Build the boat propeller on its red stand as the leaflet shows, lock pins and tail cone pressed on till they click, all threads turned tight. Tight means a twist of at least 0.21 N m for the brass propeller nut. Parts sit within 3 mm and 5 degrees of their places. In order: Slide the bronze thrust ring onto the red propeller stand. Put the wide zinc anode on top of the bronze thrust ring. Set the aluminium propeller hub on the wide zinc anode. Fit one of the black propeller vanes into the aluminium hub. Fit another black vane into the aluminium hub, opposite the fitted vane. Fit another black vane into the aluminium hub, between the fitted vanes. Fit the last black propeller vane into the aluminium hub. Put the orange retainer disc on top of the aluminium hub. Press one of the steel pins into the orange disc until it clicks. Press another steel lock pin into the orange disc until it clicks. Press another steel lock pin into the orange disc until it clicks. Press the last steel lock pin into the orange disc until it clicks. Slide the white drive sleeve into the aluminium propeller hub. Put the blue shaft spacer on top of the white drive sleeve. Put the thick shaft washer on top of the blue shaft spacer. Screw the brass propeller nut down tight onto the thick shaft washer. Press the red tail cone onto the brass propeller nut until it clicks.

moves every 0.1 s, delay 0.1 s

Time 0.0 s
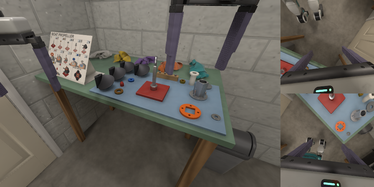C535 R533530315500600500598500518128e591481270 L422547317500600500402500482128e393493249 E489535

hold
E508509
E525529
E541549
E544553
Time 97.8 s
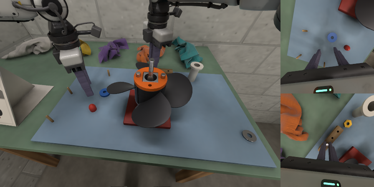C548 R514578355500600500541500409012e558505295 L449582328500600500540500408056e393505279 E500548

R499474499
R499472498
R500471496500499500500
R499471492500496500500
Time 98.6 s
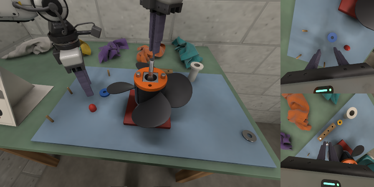C548 R512550345499600500555501416012e558493288 L449582328500600500540500408056e393505279 E500548

R492472452500482500500e516473477
R492483449499483499500e517480480
R493493456498486500500e515487485
R495498467498489500500
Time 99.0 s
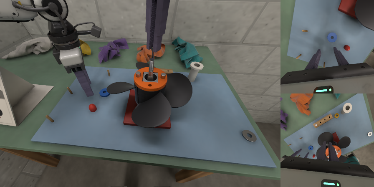C548 R508539323500600501576501435012e567480277 L449582328500600500540500408056e393505279 E500548

R497501479499493500500
R498501489
R499500495499499500500
R499500498
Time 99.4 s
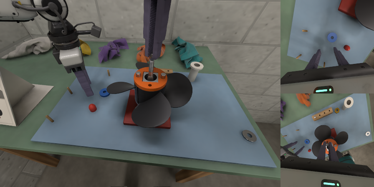C548 R507540316500600500580500440012e569479275 L449582328500600500540500408056e393505279 E500548

hold
hold
hold
R499503500
R499506500
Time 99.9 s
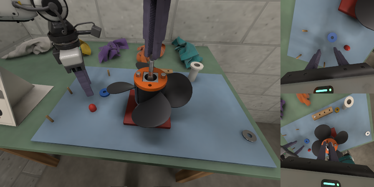C548 R507540316500600500580500440012e569479275 L449582328500600500540500408056e393505279 E500548

R500508500
R500510500501500501500
R500511500
R500510500500500500500
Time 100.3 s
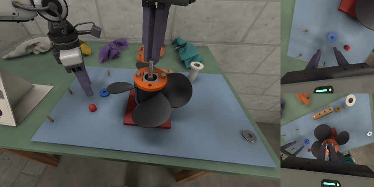C548 R507544316499600500580501441012e570480276 L449582328500600500540500408056e393505279 E500548

R500510501
R500511501
R500511501
R500512500
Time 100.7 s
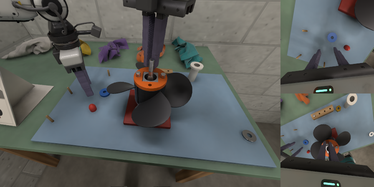C548 R507547316499600501580501440012e571481277 L449582328500600500540500408056e393505279 E500548

R500513500
R500512501
R500509500
hold
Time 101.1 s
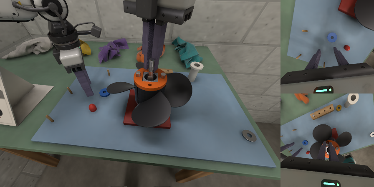C548 R507549316499600500580501440012e571482277 L449582328500600500540500408056e393505279 E500548

hold
hold
R500504500
R500501500499500500511
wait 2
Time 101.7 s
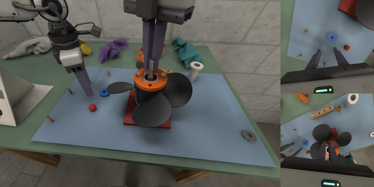C548 R507549316499600500580501440012e572482277 L449582328500600500540500408056e393505279 E500548

hold
hold
hold
R500498500e498496497
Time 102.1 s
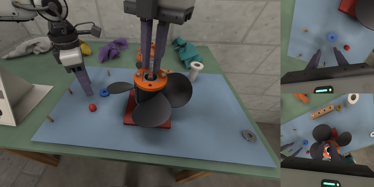C548 R507550316499600500580501440023e572482277 L449582328500600500540500408056e393505279 E500548

R500489500
R499480504
R499485521
R498498539
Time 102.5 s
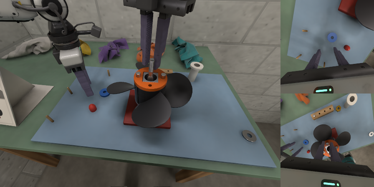C548 R507545317499600500580501440023e570481276 L449582328500600500540500408056e393505279 E500548

R497514550
R497524553500499499500e470526524
R497529553e466531523
R498530552e465537522
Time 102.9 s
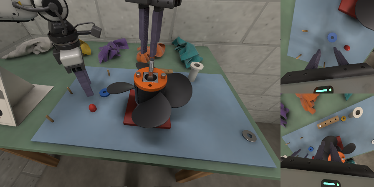C548 R506549337500600499581500441023e560489285 L449582328500600500540500408056e393505279 E500548

R498533543e469537518
R499536530e477530514
R499536516
R499532506501500500500
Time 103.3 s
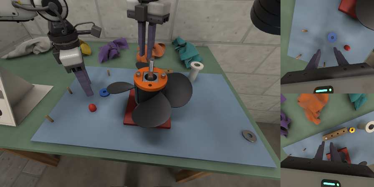C548 R505563354500600498581499441023e546505293 L449582328500600500540500408056e393505279 E500548

R500521502
R500511501
R500505500
R500502500
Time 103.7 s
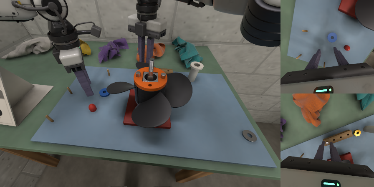C548 R505573356500600499581499441023e548508295 L449581328500600500540500408056e393505279 E500548

R500501500
hold
hold
R500506500
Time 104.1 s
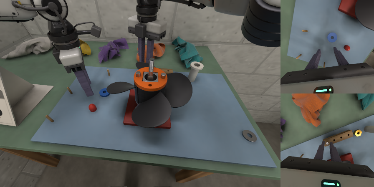C548 R505574356500600499581500441023e548508295 L449581328500600500540500408056e393505279 E500548

R500511499501500500500
R500511499
R500506500
hold
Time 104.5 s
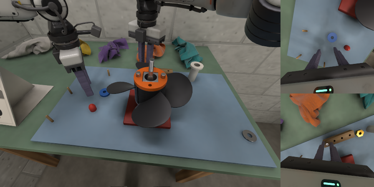C548 R505578356500600500581500441023e550509296 L449581328500600500540500408056e393505279 E500548

R500501500
R500501500500500500477
hold
hold
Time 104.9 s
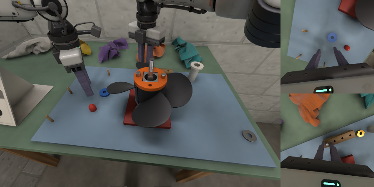C548 R505578356500600500581500441012e550509296 L449581328500600500540500408056e393505279 E500548

hold
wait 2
R500490500
R500481500
R500475500
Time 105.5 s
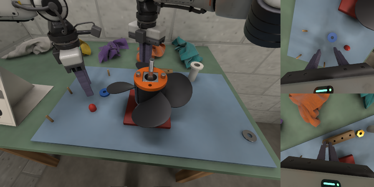C548 R505577356500600500581500441012e550509295 L449582328500600500540500408056e393505279 E500548

R501473499
R502472496
R503472490
R507470479
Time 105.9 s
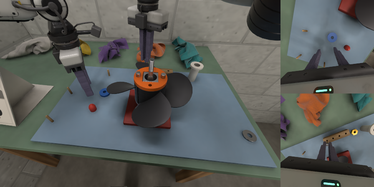C548 R505565355500600500581500441012e548505294 L449582328500600500540500408056e393505279 E500548

R511468469
R514466460e534464479
R515466455e534465475
R516466454e532471474
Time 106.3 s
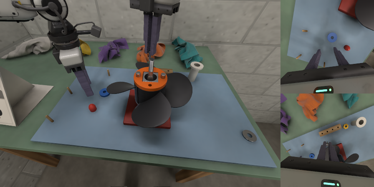C548 R509551343500600501581501441012e560491287 L449582328500600500540500408056e393505279 E500548

R516467454e530476474
R516467453e527479473
R512468453e522481473
R497474453
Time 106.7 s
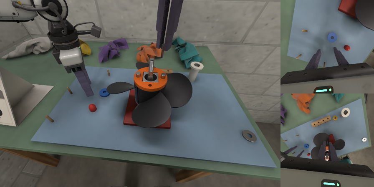C548 R517534320500600501581501441012e576478271 L449582328500600500540500408056e393505279 E500548

R481483455
R473499464
R473512475
R482521486e492498500
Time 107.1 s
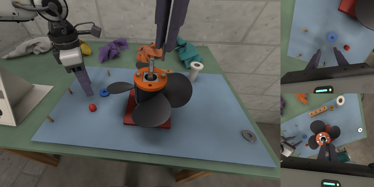C548 R510529304500600501581500441012e575474267 L449582328500600500540500408056e393505279 E500548

R491524494
R497518498
R499510500
R500504500
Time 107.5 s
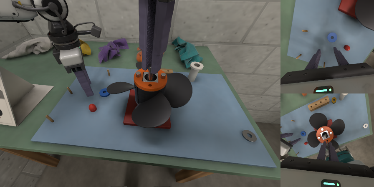C548 R505539300500600500581500441012e573474268 L449582328500600500540500408056e393505279 E500548

R500502500
hold
hold
hold
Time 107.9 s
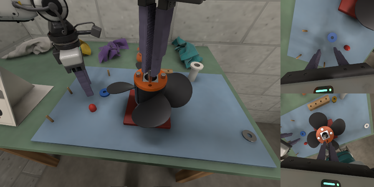C548 R505540300500600500581500441012e573474268 L449582328500600500540500408056e393505279 E500548

R501503500
R501506500
R501508501
R500509500
R500510500
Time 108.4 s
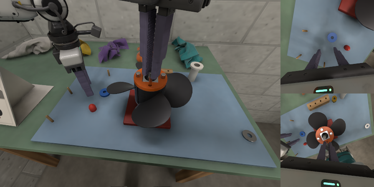C548 R505542300500600500581500441012e574475269 L449582328500600500540500408056e393505279 E500548

R500511500
R500510500
R500510500
R500511500e499500500
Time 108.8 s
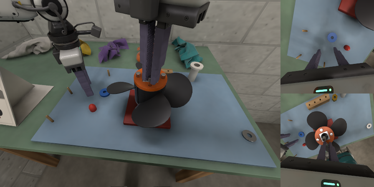C548 R505546300500600500581500441012e574476270 L449582328500600500540500408056e393505279 E500548

R500512500
R500513500
R500513500
R500509500
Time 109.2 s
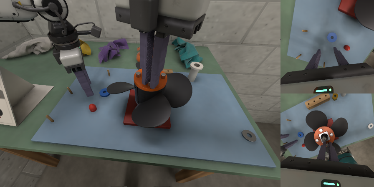C548 R505549300500600500581500441012e574476270 L449582328500600500540500408056e393505279 E500548

hold
hold
R500503501 L508496500
R500501500500500500511 L517492499
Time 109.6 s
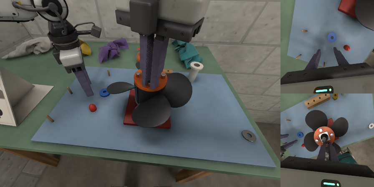C548 R505550300500600500581500441012e574476270 L449581328500600500540500408056e393505279 E500548

R500500500500500500500 L527488498
R500499500 L532488498501499500500
R500490500 L526499498e518493508
R501478500 L516511498e510499506
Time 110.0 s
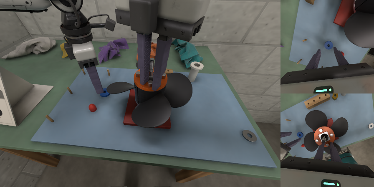C548 R505548300500600500581500441023e574476270 L462577327499600500541501409056e401501283 E500548

R503464503 L507513499e504502504
R508457508500501500508 L502508500
R521473520500503500500 L500504500
R535496533500505499507e515507504
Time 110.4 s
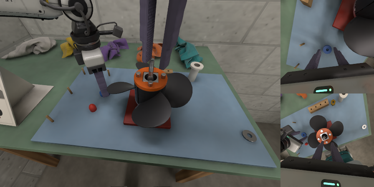C548 R508533302499600500580501440031e574474268 L464581326500600500541501409056e403502284 E500548

R543511539500506499500e519511507 L500501501
R542515539500507500508e520513508
R541517538500506500500e518515509
R541517538500506499507e515515510
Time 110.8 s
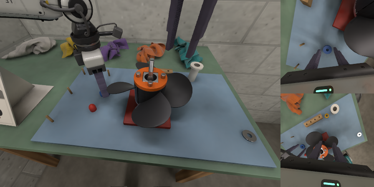C548 R526538319500600500574500433046e582479270 L464582326500600501541501409056e403502284 E500548

R542516538500506499500e512515510
R542516538501506499507e510515510
R541516538501506499500e507516511
R540517537501506500504e505516512
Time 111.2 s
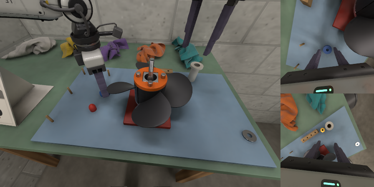C548 R547546338500600499567499425059e588488276 L464582326500600501541501409056e403502284 E500548

R531524529500505500500e505516511
R520531519500503499500e506515509
R510532510501501499500e507511505
R503529502
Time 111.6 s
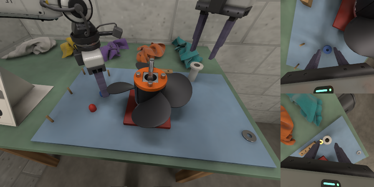C548 R557558347500600499563499422063e591494280 L464582326500600501541501409056e403502284 E500548

R500519500
R499510500
R499505500
hold
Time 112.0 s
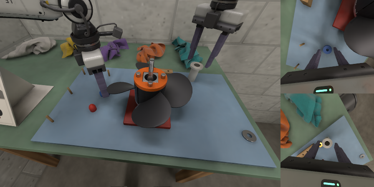C548 R557564347501600499563499422063e592496281 L464582326500600500541501409056e403502284 E500548

hold
R500500500
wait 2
R500505500
R499510499501500501500e506507501
R499510499e508509501
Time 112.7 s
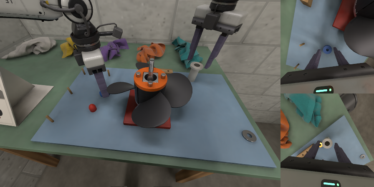C548 R557566347500600500563500422063e594497281 L464582326500600500541501409056e403502284 E500548

R500506500e505507502
R500503500
hold
hold
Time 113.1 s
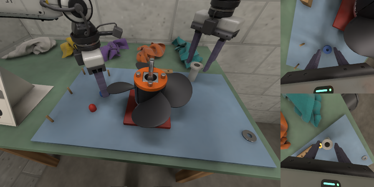C548 R557568347500600500563501422063e595499281 L464582326500600501541501409056e403502284 E500548

R500500500500500500460
R500500500500500500460
R500500500500500500460
hold
R500500500500500500460
R500500500500500500490
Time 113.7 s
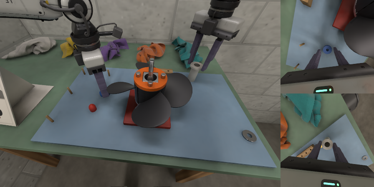C548 R557568347500600501563501422048e595499281 L464582326500600500541501409056e403502284 E500548

R500500500500500500490
R500500500500500500490
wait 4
R500491500
R500481500
R500474500
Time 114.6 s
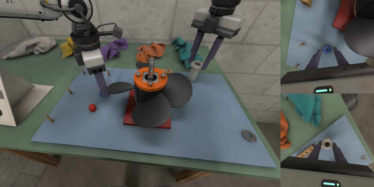C548 R557564347500600501563501422048e594498281 L464582326500600500541501409056e403502284 E500548

R500472500
R498471498
R494471495
R486470489
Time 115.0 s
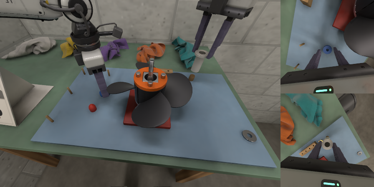C548 R555552346499600501563501422048e592494280 L464582326500600500541501409056e403502284 E500548

R478468484
R469467477e485480492
R463466472e482478490
R462465470e481480490
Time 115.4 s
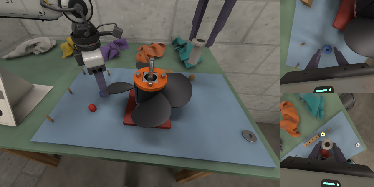C548 R545539338500600501563501422048e588488277 L464582326500600500541500409056e403502284 E500548

R462466470499501500500e479481491
R461466470e477482491
R461466470e475483490
R461466470
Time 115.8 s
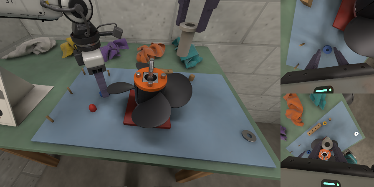C548 R528524325500600500562500422048e578480273 L464582326500600500541501409056e403502284 E500548

R462466470
R464472472
R467481475
R477500482
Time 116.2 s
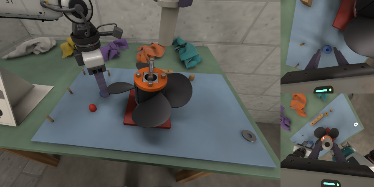C548 R510510311500600500562500422048e563473268 L464582326500600500541501409056e403502284 E500548

R487516490e502498497
R495517496e506500499
R499510499e505501500
R500505500
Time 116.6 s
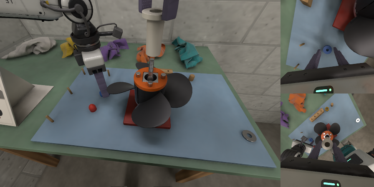C548 R506516308500600500562500422048e564472267 L464582326500600500541501409056e403502284 E500548

hold
hold
R500500501
hold
hold
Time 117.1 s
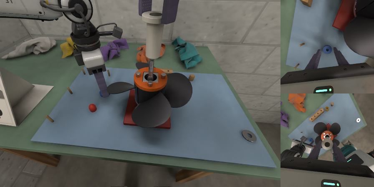C548 R506516308500600500562500422048e565472267 L464582326500600500541501409056e403502284 E500548

hold
R500504499501500500500 L500506499
R500510499 L500511499499500500500
R500515500501500500500 L500510500
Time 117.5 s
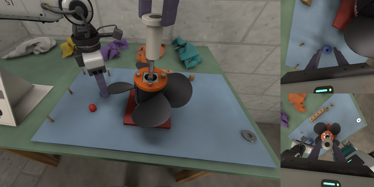C548 R506517308500600501562501422048e565472267 L464583326500600500541500409056e403502284 E500548

R500519500 L501507500
R500520499
R500518500
R500515501
